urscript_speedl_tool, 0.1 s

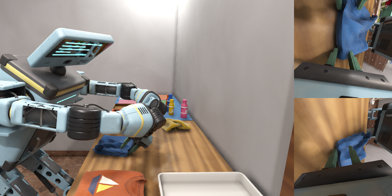R -83 424 825, -59 78 22, -80 -60 -1, 36. L -68 426 948, -63 78 -7, -77 -60 21, 34. Base. Camera 455, 0 22 98, 100 -2 0

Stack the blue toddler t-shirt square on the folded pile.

speedl(in_tool([0.005, -0.013, -0.001, 0.00, 0.00, 0.00]), a=5) # right
rq_move(185) # right
speedl(in_tool([0.000, 0.000, 0.000, 0.00, 0.00, 0.00]), a=5) # left
rq_move(191) # left
set_base([0.000, 0.000, 0.00])
